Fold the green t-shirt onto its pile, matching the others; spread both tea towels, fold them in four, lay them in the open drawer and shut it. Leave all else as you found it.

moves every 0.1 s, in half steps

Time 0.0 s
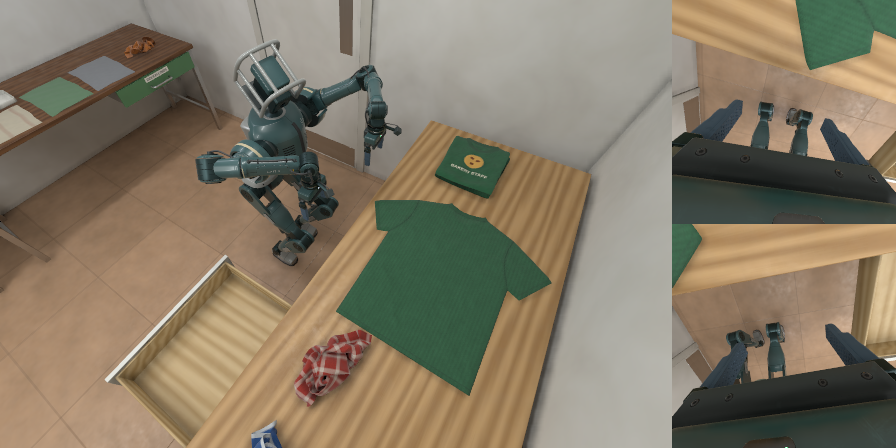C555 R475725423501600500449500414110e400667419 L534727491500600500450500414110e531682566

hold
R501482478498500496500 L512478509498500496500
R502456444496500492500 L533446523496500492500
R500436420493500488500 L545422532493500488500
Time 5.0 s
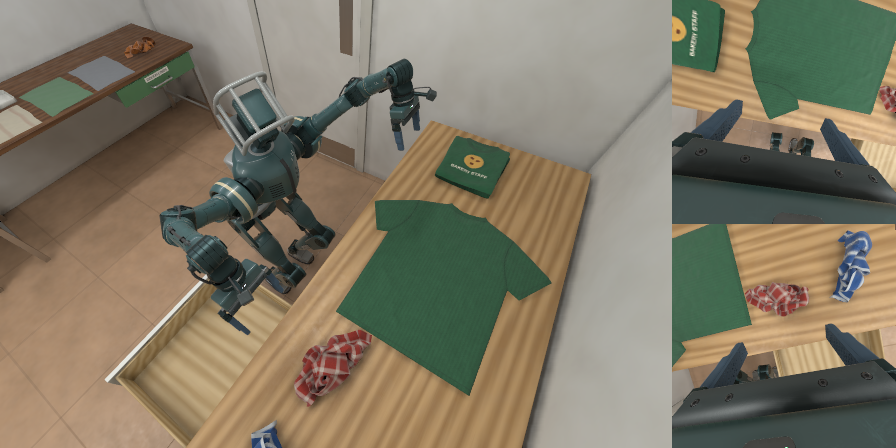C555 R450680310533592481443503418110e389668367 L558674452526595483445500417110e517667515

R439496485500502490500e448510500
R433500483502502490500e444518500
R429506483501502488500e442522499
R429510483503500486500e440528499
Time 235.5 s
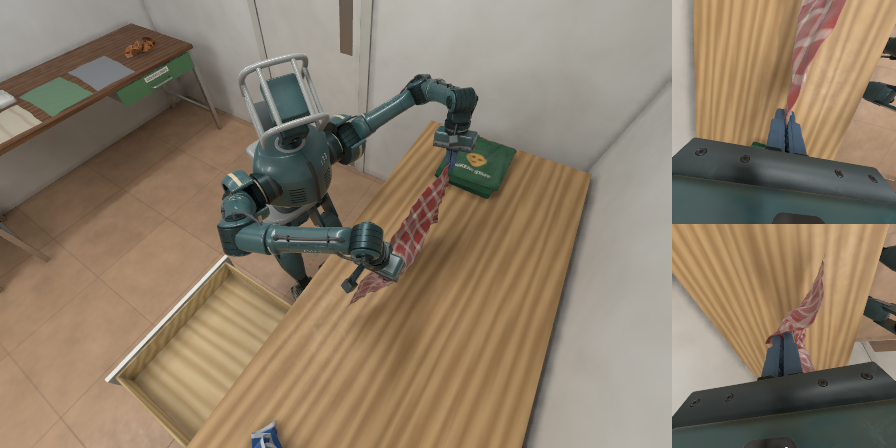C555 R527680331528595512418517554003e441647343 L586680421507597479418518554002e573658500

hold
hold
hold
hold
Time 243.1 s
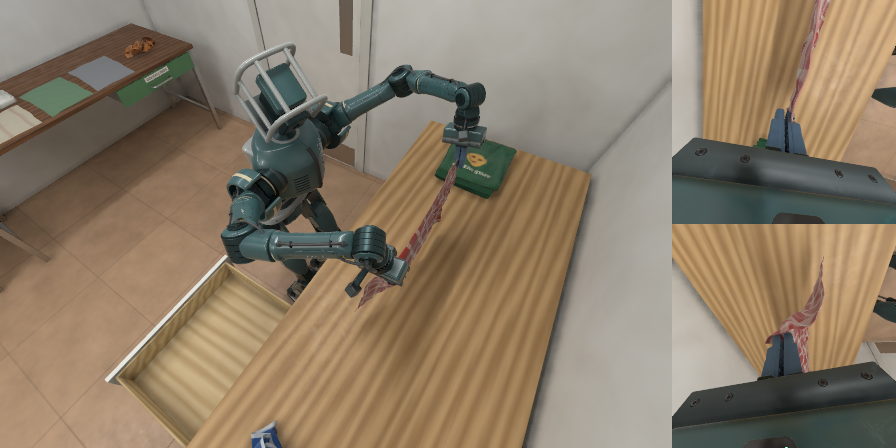C555 R530680328531594510419521554003e443650340 L594680424509597478418520554002e556649500

hold
hold
hold
hold
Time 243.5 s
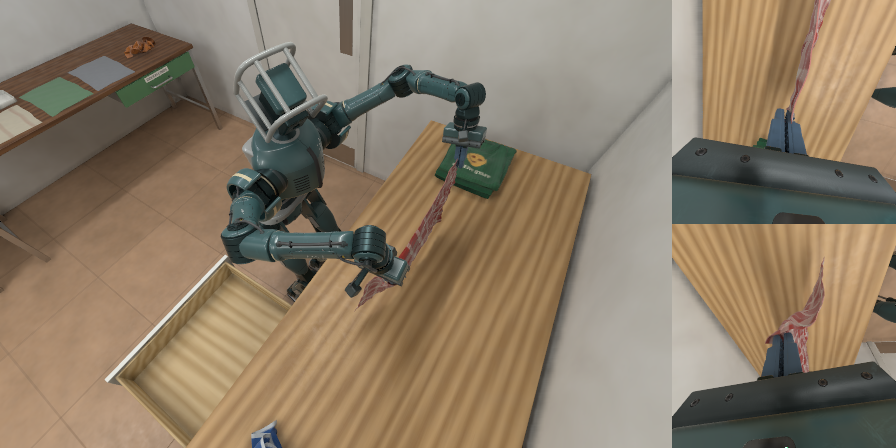C555 R530680328531594510419521554003e443650340 L594680424509597478418520554002e556649500

hold
R496502502500500502500 L498500502
R483508517502500504500 L483508517502502502500
R467512531502500508500 L467516531502502506500
R460514538502500510500 L460518540504500508500
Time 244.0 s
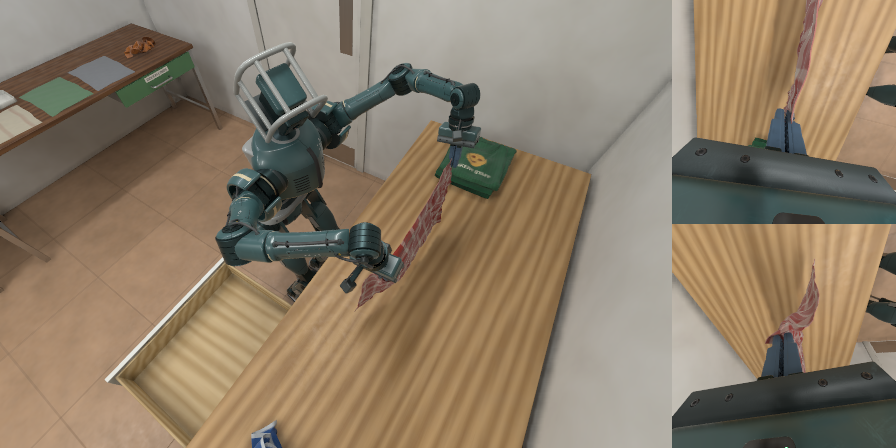C555 R525682333528595511418517555003e440650340 L590682428507597479418518555002e556650505

R458516540502500510500 L458518540504500508500
R458518540504500510500 L458520538506500508500
R458516540504500510500 L458520538506500510500e496504540
R458516540504500510500 L458518540506500510500
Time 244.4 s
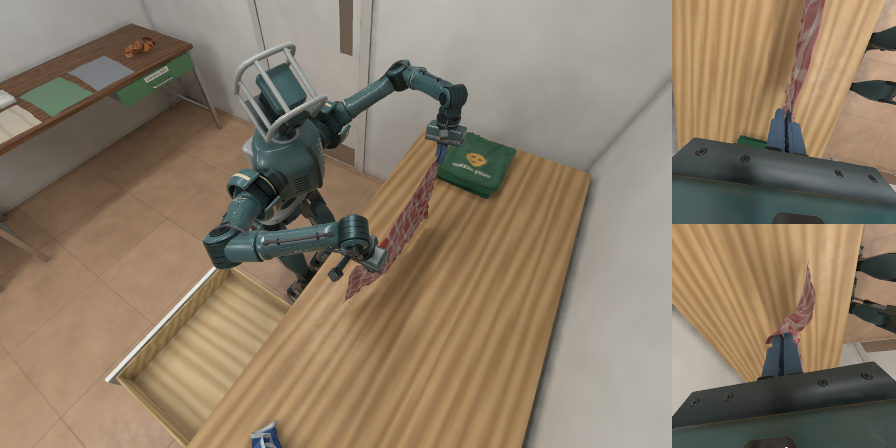C555 R517685341521597514417510555003e433651338 L581686436501598483417511555002e556652513

R458518540502500510500e472498499 L458518540504500510500
R458518540502500510500e472496501 L458520538504502508500
R460518540504500510500 L458520538506502508500
R460516540504500510500 L458520540506500508500
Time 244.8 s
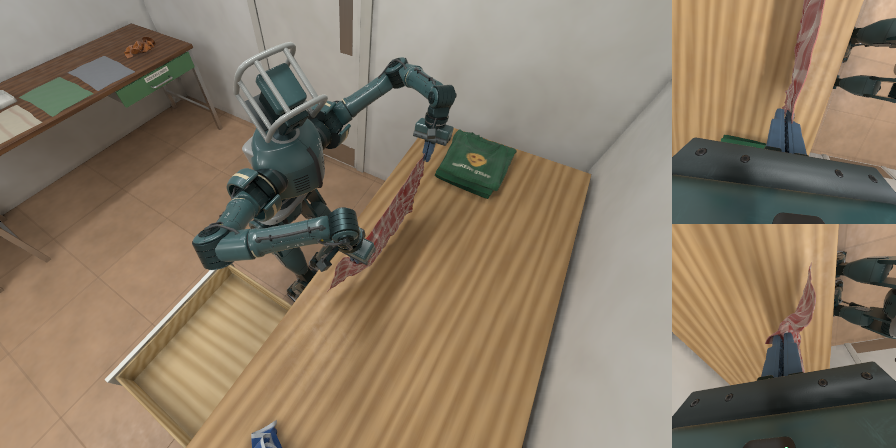C555 R508689349515598516417503555003e427651338 L572690444496599486417504556002e555654521

R458516540505500512500 L458518538506500510500
R456514538505500512500 L454516538506500510500e493506530
R454512536505500514500 L452512536508502510500e491502526
R451510534505500514500 L451510534510502510500
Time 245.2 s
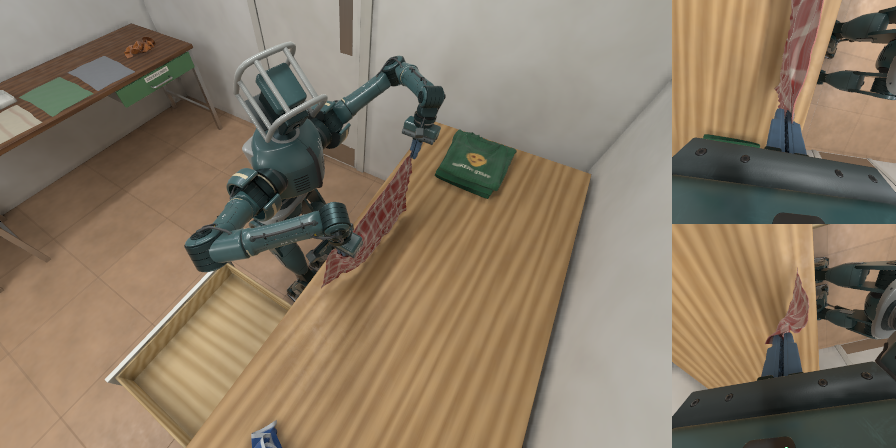C555 R499692357506598519417495555003e423652337 L562693452489599491417496556002e553656528

R449508534505500514500 L452510536511500512500
R451508534505500514500 L452510536511500512500
R450508536505498514500 L452510536509500512500
R452510536505498514500e480500503 L451510534509500512500
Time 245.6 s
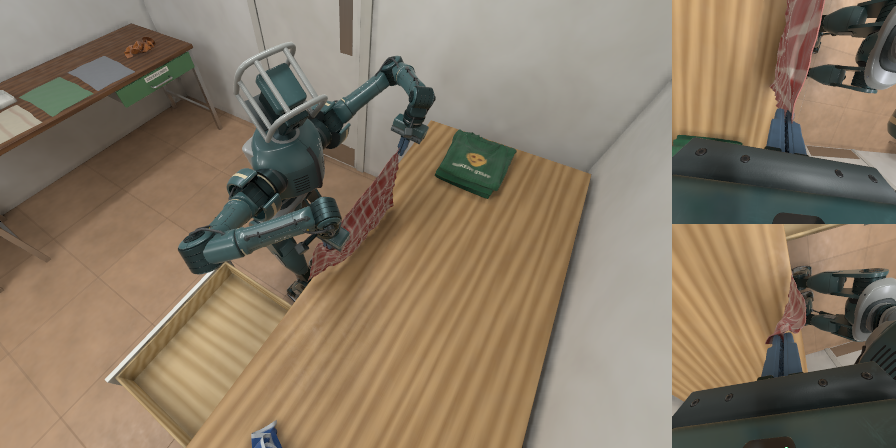C555 R488694364497597522418485555003e419654337 L552695459482598497418486555002e552658533

R451508534505500514500 L451510534511500512500
R451508534505500514500 L451508534510500510500e491502518
R455508530505500514500 L455508532508502510500e491502520
R471506519 L471506521506500508500
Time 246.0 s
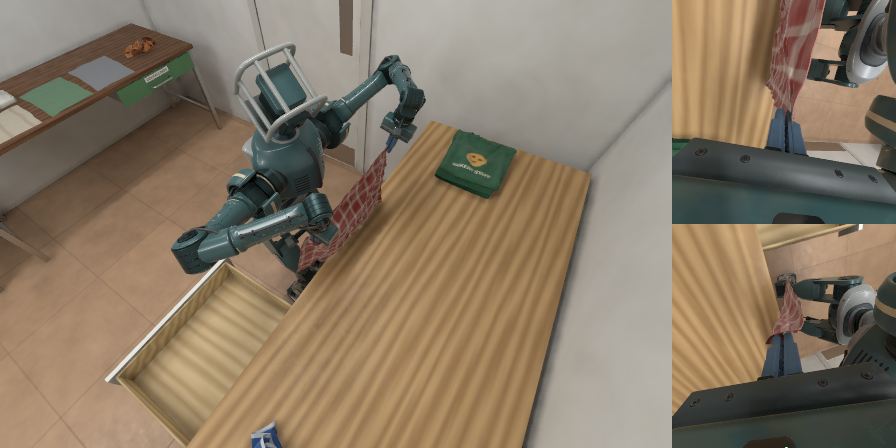C555 R479695371488596525420476554003e415654337 L542697466475597504419477555002e550659537

R488502509
L500500500
hold
hold
